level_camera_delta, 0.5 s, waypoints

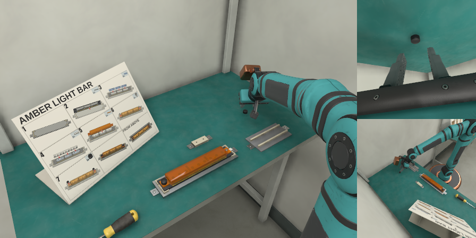R 284 673 929, -1 81 59, -100 0 -2, 40. Camera 732, 0 63 78, 100 1 0

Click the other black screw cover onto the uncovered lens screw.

R499534520
